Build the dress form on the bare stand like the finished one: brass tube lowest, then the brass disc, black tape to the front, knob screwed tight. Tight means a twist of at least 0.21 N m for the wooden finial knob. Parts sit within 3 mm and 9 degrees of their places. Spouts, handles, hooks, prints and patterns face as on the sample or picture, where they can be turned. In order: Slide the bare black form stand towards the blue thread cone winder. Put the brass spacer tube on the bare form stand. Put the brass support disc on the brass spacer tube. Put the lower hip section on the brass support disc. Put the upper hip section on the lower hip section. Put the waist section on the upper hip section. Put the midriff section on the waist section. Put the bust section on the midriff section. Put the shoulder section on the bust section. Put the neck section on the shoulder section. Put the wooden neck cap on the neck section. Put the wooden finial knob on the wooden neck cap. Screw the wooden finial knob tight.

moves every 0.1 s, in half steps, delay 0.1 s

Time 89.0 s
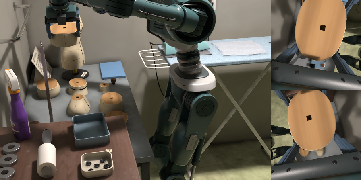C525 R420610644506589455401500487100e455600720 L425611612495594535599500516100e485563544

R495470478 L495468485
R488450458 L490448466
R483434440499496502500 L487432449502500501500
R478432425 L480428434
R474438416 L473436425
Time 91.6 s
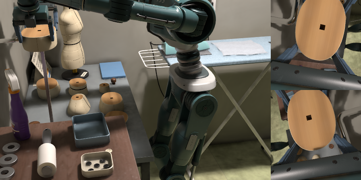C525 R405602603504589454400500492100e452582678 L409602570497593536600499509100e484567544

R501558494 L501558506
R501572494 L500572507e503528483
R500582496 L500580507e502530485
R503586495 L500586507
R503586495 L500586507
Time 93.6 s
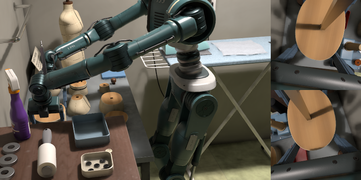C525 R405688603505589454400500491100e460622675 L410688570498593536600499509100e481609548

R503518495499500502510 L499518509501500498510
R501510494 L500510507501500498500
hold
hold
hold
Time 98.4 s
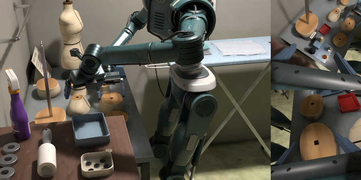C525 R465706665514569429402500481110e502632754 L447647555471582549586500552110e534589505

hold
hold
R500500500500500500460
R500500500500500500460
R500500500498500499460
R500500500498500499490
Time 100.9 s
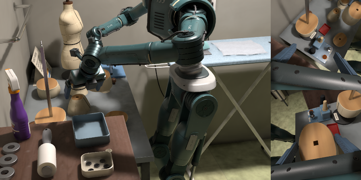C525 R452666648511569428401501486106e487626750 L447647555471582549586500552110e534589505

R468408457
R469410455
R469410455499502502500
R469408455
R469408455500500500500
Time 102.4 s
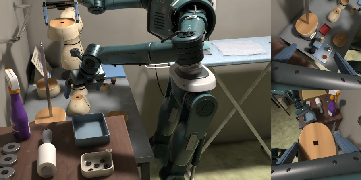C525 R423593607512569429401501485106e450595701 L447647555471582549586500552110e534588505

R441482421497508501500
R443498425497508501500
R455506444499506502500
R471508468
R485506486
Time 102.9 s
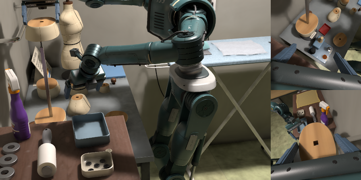C525 R409589587509569428401501489106e452583676 L447647554471582549586499552110e534588505

R495500497500502500500
hold
hold
R502510501497502501500
R502520501
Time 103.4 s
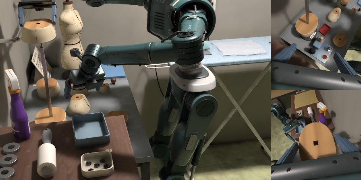C525 R407589585508569428400501490106e453581673 L447647555471582549586500552110e534588505

R499526502
R500528500
R500530500
R500530500
R500530500
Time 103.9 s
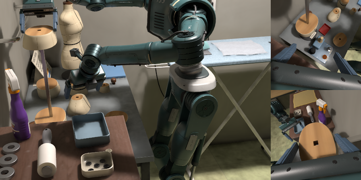C525 R407597585507568427400500491106e452587676 L447647554471582549586499552110e534589505

R500534500
R502552501
R500570500
R500580500
R500584500
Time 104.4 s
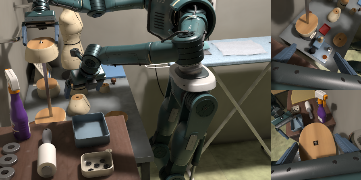C525 R407610585507568427400500491106e451596679 L447647555471582549586500552110e534589505

R500586500
R500586500
R502586501
R500586500
R500586500
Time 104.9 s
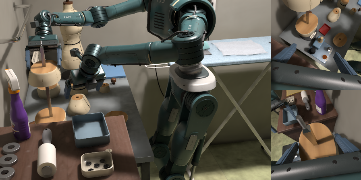C525 R407634585507568427400500491106e453609681 L447647555471582549586500552110e534589505

R500586500
R500586500
R500586500
R503584499
R502578501
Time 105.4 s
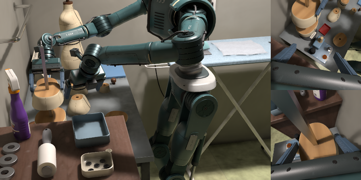C525 R407659586507568427400500490106e457619678 L447647555471582549586500552110e534588505

R500560500
R500540500
R500526500
R500518500500500500510
R500508500
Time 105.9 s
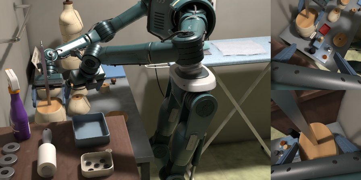C525 R408674586507568427400500490106e461623673 L447647555471582549586500552110e534588505

R500504500
hold
hold
hold
R499490513 L495506509
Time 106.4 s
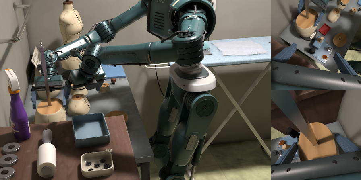C525 R408675585507568427400500490110e461623672 L447647555471582549586500552110e534589505

R498478527 L489514521
R496468540 L479524541498498499500
R499462551500502500500 L469534558e445500513
R508462571503502499500e496512591 L463542569500498500500e434500520
R519464587507504500500 L461546570500498500496
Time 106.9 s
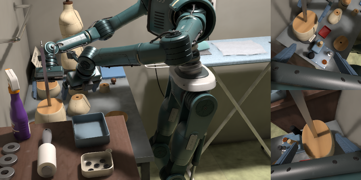C525 R408667596506568427400500491110e459624684 L442653565471582548585499553110e526589507

R523466596509506501500 L464544567498496499500
R526466598509506501500 L468538563
R528470599507508500500 L477528545
R528470599508510498500 L486518527500498500500
R528470599510512499500 L493508512
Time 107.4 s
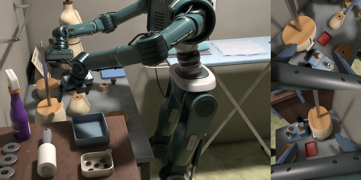C525 R414659623501574433400500499110e461625715 L433663581470583547584499554106e509592515

R527468601510512499500
R527470601510512499500
R525470600510512499500
R523470596508512498500
R523472589508510498500
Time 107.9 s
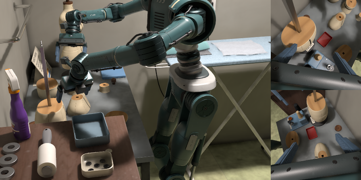C525 R422650650493580440401499511110e471617740 L433664582470583547584499555106e507592516

R517480567508508498500
R510486541
R503494518
hold
R500500500
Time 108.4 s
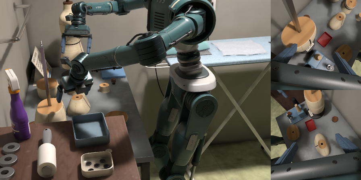C525 R425646663491582444401500516110e479611751 L433664582470583547584499555106e507592516

hold
B500499499
B499496491
B496490476
R501500503500502500500 B493482460
B490476447
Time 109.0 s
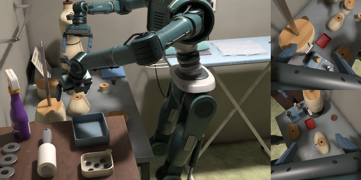C525 R427646669489583445402500519110e483611755 L431664587472583548585499552106e504592519

B489473438
B488472434
B488472435
B489474442
B492479452
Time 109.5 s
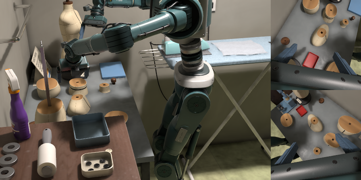C525 R441646713476582449409500542110e516611783 L427664632484583553595499531106e481592549

B495486466
B497493483
L499502497502500501500
hold
hold
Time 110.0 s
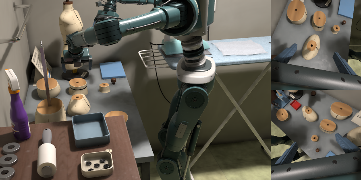C525 R451646732470582452414500552110e533611793 L428664653489583555598500520106e473592564

hold
L500498500
hold
hold
L499502502
L499508513
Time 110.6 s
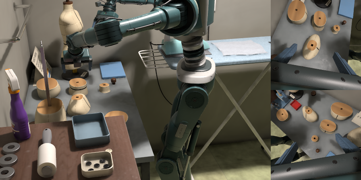C525 R451646731471582452414500552110e533611793 L428664652489583555598500520106e473592563

L496518530502500501500
L491532553504498500500
L487544574506496501500
L486550588506496501500
L486552592508496502500
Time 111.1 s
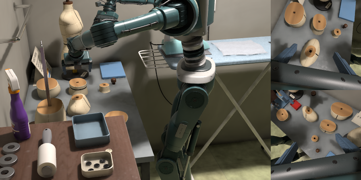C525 R451646731471583452414500552110e533611793 L426671664488581557598500522106e468596572

L485552594511494502500
L483554593511492502500
L483554593510490504500e487538586
L483552593511488505500e494540590
L482548590511488505500
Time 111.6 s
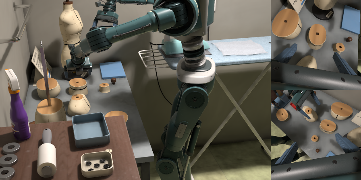C525 R451646731471583452414500552110e533611793 L422686690483576563596499527106e462608596

L484544584511490505500
L487534563510492504500
L491522537505492503500
L493510515
L497502505
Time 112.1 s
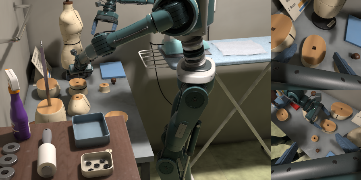C525 R451646731471583452414500552110e533611793 L419696709475569567593500536106e464620615

L500500500502500501500
L500500500
hold
hold
L497510505
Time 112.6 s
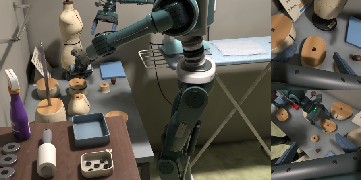C525 R451646731471582452414500552110e533611793 L419697709474569568593500536106e464620616

L494520510
L493532515
L492538516
L493534515
L495526511
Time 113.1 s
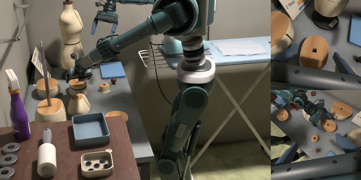C525 R451646731471583452414500552110e533611793 L418703712474569568593500536106e469628622

L496522510
L498518508
L496514507
L497512505
L499506502
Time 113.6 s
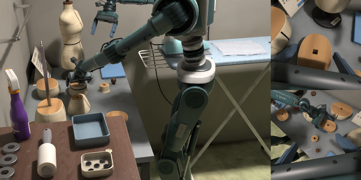C525 R451646731471582452414500552110e533611793 L417709715474569568593500536106e474633629

hold
L500500500498500499460
L500500500498500499460
L499500502500500500460
L500500500500500500460
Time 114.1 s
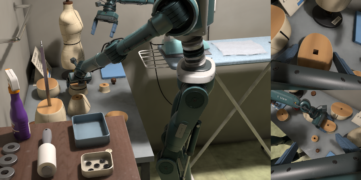C525 R451646731471582452414500552110e533611793 L417710715474569567593500536094e475633631

L500500500500500500490
L500500500500500500490
L500500500500500500490
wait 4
L500488500
L500476500
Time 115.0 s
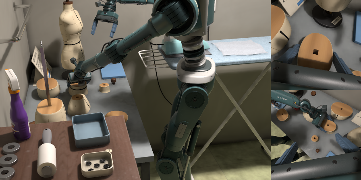C525 R451646731471582452414500552110e533611793 L417710715474569567593500536093e475633631

L498468496
L500464488502502501500
L498450468500506500500
L497436451500508500500
L497424440500510500500
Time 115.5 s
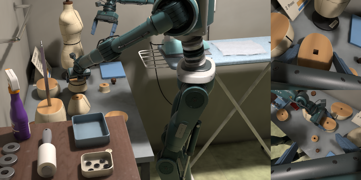C525 R451646731471582452414500552110e533611793 L416701712475569568594500534093e468627621

L499420433500512500500
L498418431500512500500
L497420432500512500500
L497420432500512500500
L497418432503512499500
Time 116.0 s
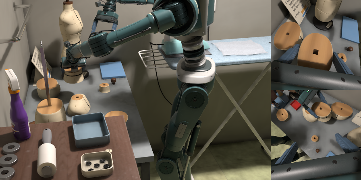C525 R451646731471582452414500552110e533611793 L415679694482569570597500525093e463613597

L497418432503510499500
L497420432500508500500
L495418431500506500500e515458441
L495418431500506500500e518458443
L498418431500506500500
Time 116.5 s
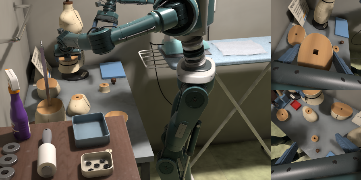C525 R451646731471582452414500552110e533611793 L414657675488569571598499518093e466603578

L498420431500506500500
L497420432
L495420431500504500500
L497420432
L497420432
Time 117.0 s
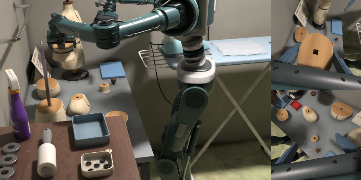C525 R451646731471582452414500552110e533611793 L413635656491569572599499513093e473594565

L497420432
L496420430502502501500
L496422430
L496424430
L496428427e517472484
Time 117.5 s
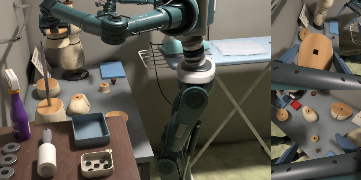C525 R451646731471582452414500552110e533611793 L412613636492569572599500512093e479588556

L496432422
L496438418
L492444413
L490454409498502499500
L491464408
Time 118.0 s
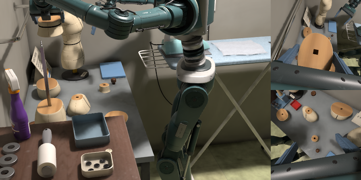C525 R451646731471582452414500552110e533611793 L411595614492569572599499512093e483582553

L489482407
L489500411500500500500
L490510435
L492512460
L496508483
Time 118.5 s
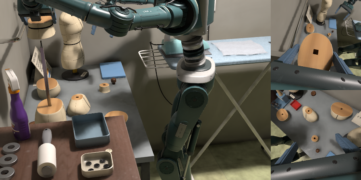C525 R451646731471582452414500552110e533611793 L408591590493569572599499511093e483580554

hold
L500502500
hold
hold
hold
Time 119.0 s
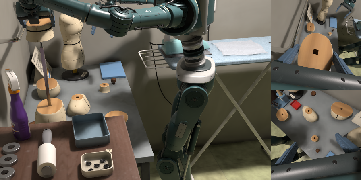C525 R451646731471582452414500552110e533611793 L408592588493569572599499511093e482580554

L500508500
L498518499501500498500
L498524499
L500528500
L500528500
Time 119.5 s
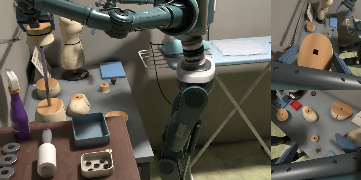C525 R451646731471582452414500552110e533611793 L408597588493569572599498511093e483581554

L500530500
L500530500
L500534500
L500548500
L500566500e512516491
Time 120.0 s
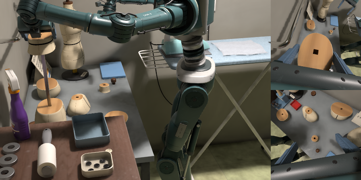C525 R451646731471582452414500552110e533611793 L408606588493569572599498511093e484585552

L501576498
L500580500
L500584500
L500584500
L500584500
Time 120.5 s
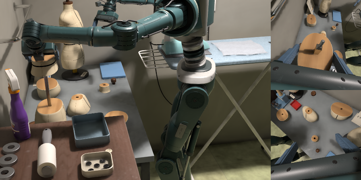C525 R451646731471582452414500552110e533612793 L408628588493569572599498511093e487591549

L500584500
L500584500
L500584500
L500582500
L500576500
